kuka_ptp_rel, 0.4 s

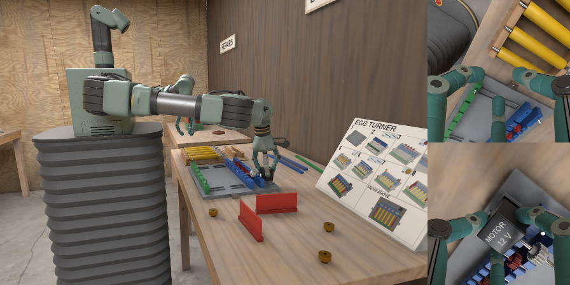R joints 82 23 -90 82 -131 92 27, 596 -93 62, 18 7 -98, -98 -10 -18, 40, tips 0 -22 147, 27 16 147, -28 13 148. L joints 76 67 -66 135 -131 128 84, 340 301 163, 0 0 -100, 47 88 0, 39, tips 0 27 146, 24 -14 147, -24 -14 146. Torso joints 410. Base. Camera 171 -1009 387, 22 95 -21, 97 -23 -2

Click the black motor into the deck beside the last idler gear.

R: PTP_REL {A1 -0.52, A2 0.62, A3 0.38, A4 0.75, A5 -0.15, A6 -1.02, A7 0.23}
R: GRIP(25.7)
L: GRIP(38.9)
